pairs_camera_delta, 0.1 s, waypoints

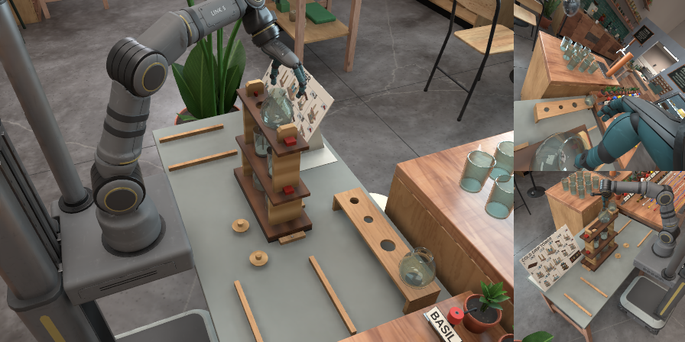R 72 -203 1040, 3 73 69, 77 42 -48, 67, tips 13 -1 105, 17 78 105, 3 79 106. Base. Camera 1011, -3 -74 -67

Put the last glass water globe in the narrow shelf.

position x=+80 y=+60 z=-40 rotation rx=+5.9 ry=+0.3 rz=-3.6 grip=+1 thumb thumb_x=+0 thumb_y=+0 thumb_z=+0 index index_x=+0 index_y=+0 index_z=+0 middle middle_x=+0 middle_y=+0 middle_z=+0 | base forward=+0 left=-1 turn_left=+0.0
